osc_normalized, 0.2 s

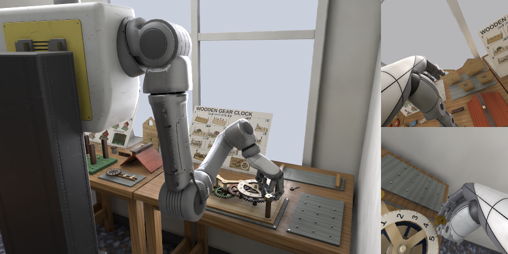R 355 -472 96, 2 0 -100, -35 -94 -1, 15, tips 16 34 134, 25 67 135, 6 65 135, -11 46 60. L 649 203 369, 0 0 -100, -100 0 0, 104, tips 9 10 133, 25 -112 135, 6 -113 135, -11 -113 131. Base. Camera -565 -525 607, 90 32 -29, 33 -94 -2

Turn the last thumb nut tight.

[0.003, 0.000, 0.007, 0.007, 0.000, -0.563, 1.00, -0.001, -0.001, 0.006, 0.000, 0.000, 0.000, 0.002, 0.007, 0.008, 0.000, 0.000, 0.000, -0.001, 0.002, 0.000, 0.000, 0.000, 0.000, -1.00, 0.000, 0.000, 0.000, 0.000, 0.000, 0.000, 0.000, 0.000, 0.000, 0.000, 0.000, 0.000, 0.000, 0.000, 0.000]
